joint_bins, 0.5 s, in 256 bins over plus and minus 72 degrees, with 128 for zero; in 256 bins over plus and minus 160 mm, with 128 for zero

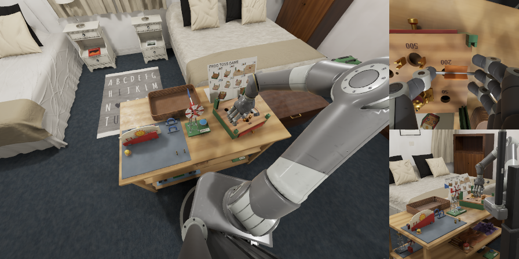R joints 35 38 47 108 -49 59 -116, 571 21 153, -2 3 -100, -63 78 3, 72, tips 0 -45 176, 30 41 178, 0 49 178, -30 40 178. Torso joints 783. Camera 7 173 837, 51 13 -85, 25 -97 0

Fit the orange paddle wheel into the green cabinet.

132 143 124 105 120 139 106 96 128 128 128 128 128 128 128 127 128 128 128 128 128
